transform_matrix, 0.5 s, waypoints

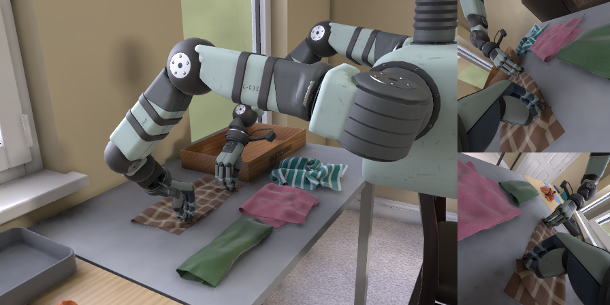R 531 -93 759, -4 8 -100, -1 100 8, 0, tips 12 37 102, 17 48 105, 3 46 105, -10 41 102. L 521 111 758, -5 -8 -100, -4 100 -8, 0, tips 13 -39 102, 18 -47 105, 3 -46 104, -10 -42 103. Base. Camera -79 778 1223, 54 -77 -33, -82 -56 -4
right matrix: -0.999 -0.015 -0.039 0.531 -0.018 0.997 0.077 -0.093 0.038 0.078 -0.996 0.759; gripper: 0.000; thumb: 0.012 0.037 0.102; index: 0.017 0.048 0.105; middle: 0.003 0.046 0.105; ring: -0.010 0.041 0.102
left matrix: -0.998 -0.038 -0.049 0.521 -0.034 0.996 -0.082 0.111 0.052 -0.080 -0.995 0.758; gripper: 0.000; thumb: 0.013 -0.039 0.102; index: 0.018 -0.047 0.105; middle: 0.003 -0.046 0.104; ring: -0.010 -0.042 0.103
base: 0.000 0.000 0.000

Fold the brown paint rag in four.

right matrix: -0.999 -0.016 -0.029 0.530 -0.018 0.997 0.075 -0.097 0.028 0.075 -0.997 0.758; gripper: 0.008; thumb: 0.012 0.028 0.104; index: 0.017 0.050 0.105; middle: 0.003 0.050 0.105; ring: -0.010 0.050 0.102
left matrix: -0.999 -0.037 -0.038 0.521 -0.034 0.996 -0.080 0.115 0.041 -0.078 -0.996 0.758; gripper: 0.008; thumb: 0.013 -0.029 0.105; index: 0.018 -0.050 0.105; middle: 0.003 -0.050 0.105; ring: -0.010 -0.049 0.102
